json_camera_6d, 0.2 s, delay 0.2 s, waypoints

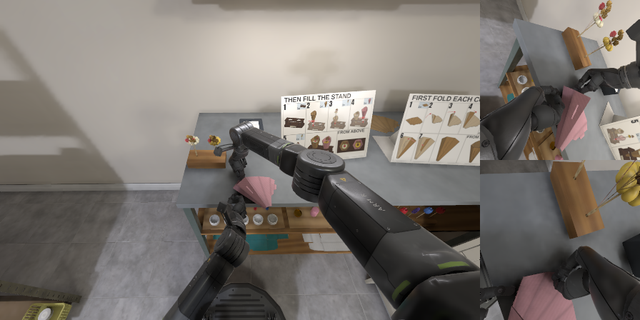R 6 74 771, 31 89 32, -49 -14 86, 0, tips 14 38 123, 23 45 124, 6 48 124, -10 41 60, -22 41 55. L 31 145 662, 66 -36 66, 69 -4 -72, 0, tips 33 -78 94, 28 -110 121, 5 -40 64, -10 -38 59, -22 -38 54. Base. Head 0 47. Camera 629, 0 -68 -73
{"right": {"position": [0.006, 0.074, 0.771], "rotation": [-0.815, 0.426, -0.393, -0.488, -0.138, 0.862], "gripper": 0.000, "thumb": [0.014, 0.038, 0.123], "index": [0.023, 0.045, 0.124], "middle": [0.006, 0.048, 0.124], "ring": [-0.010, 0.041, 0.060], "little": [-0.022, 0.041, 0.055]}, "left": {"position": [0.031, 0.145, 0.662], "rotation": [-0.284, -0.933, -0.220, 0.692, -0.041, -0.721], "gripper": 0.000, "thumb": [0.033, -0.078, 0.094], "index": [0.028, -0.110, 0.121], "middle": [0.005, -0.040, 0.064], "ring": [-0.010, -0.038, 0.059], "little": [-0.022, -0.038, 0.054]}, "base": [0.000, 0.000, 0.000], "head": [-0.004, 0.823]}

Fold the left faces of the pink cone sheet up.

{"right": {"position": [0.006, 0.076, 0.772], "rotation": [-0.816, 0.425, -0.392, -0.486, -0.138, 0.863], "gripper": 0.000, "thumb": [0.015, 0.043, 0.122], "index": [0.023, 0.049, 0.125], "middle": [0.006, 0.049, 0.124], "ring": [-0.010, 0.041, 0.060], "little": [-0.021, 0.040, 0.054]}, "left": {"position": [0.046, 0.124, 0.669], "rotation": [-0.283, -0.934, -0.218, 0.692, -0.042, -0.720], "gripper": 0.000, "thumb": [0.033, -0.078, 0.094], "index": [0.028, -0.110, 0.121], "middle": [0.005, -0.040, 0.064], "ring": [-0.010, -0.038, 0.059], "little": [-0.022, -0.038, 0.054]}, "base": [0.000, 0.000, 0.000], "head": [-0.003, 0.823]}
